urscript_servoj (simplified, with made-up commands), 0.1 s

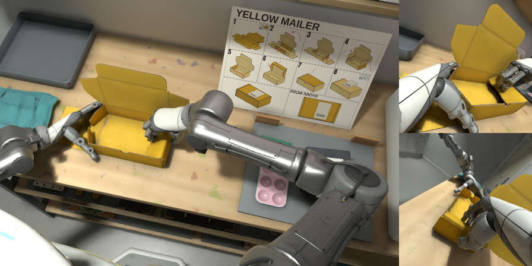R joints 47 45 -70 116 70 -43 -16, 501 -22 56, 0 12 -99, 3 99 12, 39, tips 14 23 134, 26 79 136, 7 78 135, -11 43 71. L joints -2 47 -35 117 58 -20 47, 485 159 31, -2 -87 -50, -100 3 0, 104, tips 8 14 131, 28 -155 105, 6 -148 124, -19 -157 105. Torso joints 803. Base. Camera 101 -188 969, 43 7 -90, 20 -98 2
right: servoj([0.8223, 0.7925, -1.2271, 2.0219, 1.2183, -0.7439, -0.2846])
right: rq_move(158)
right: set_thumb([0.014, 0.023, 0.134])
right: set_index([0.026, 0.079, 0.136])
right: set_middle([0.007, 0.078, 0.135])
right: set_ring([-0.011, 0.043, 0.071])
left: servoj([-0.0265, 0.8216, -0.6079, 2.0403, 1.0108, -0.3505, 0.8192])
left: rq_move(0)
left: set_thumb([0.008, 0.014, 0.131])
left: set_index([0.028, -0.155, 0.105])
left: set_middle([0.006, -0.148, 0.124])
left: set_ring([-0.019, -0.157, 0.105])
set_torso([0.803])
set_base([0.000, 0.000, 0.0000])

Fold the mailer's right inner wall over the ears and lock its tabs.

right: servoj([0.8505, 0.7663, -1.2513, 2.0190, 1.1642, -0.8181, -0.2156])
right: set_thumb([0.014, 0.024, 0.134])
right: set_index([0.026, 0.078, 0.135])
right: set_middle([0.007, 0.079, 0.136])
right: set_ring([-0.011, 0.043, 0.072])
left: servoj([-0.0260, 0.8221, -0.6077, 2.0414, 1.0105, -0.3532, 0.8206])
left: set_thumb([0.008, 0.009, 0.133])
left: set_index([0.028, -0.154, 0.105])
left: set_middle([0.006, -0.143, 0.128])
left: set_ring([-0.020, -0.157, 0.106])
